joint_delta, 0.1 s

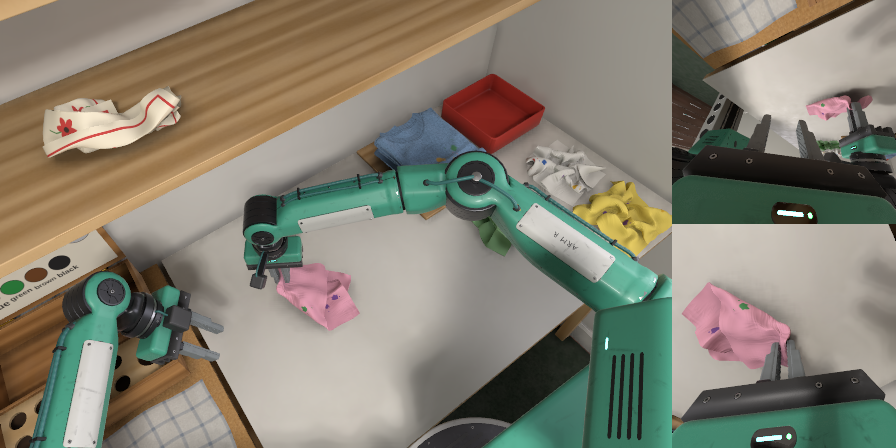R joints 102 -12 -110 54 113 -79 92, 643 166 59, -1 0 -100, 51 86 0, 10. L joints 110 64 -102 93 135 -96 -90, 527 343 181, -32 -50 -81, 84 -54 0, 38. Torso joints 473. Base. Camera 134 279 938, 52 -26 -81, -53 -84 -7

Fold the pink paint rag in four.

R479469484446503507473496 L500500500500500501500500 B500500500
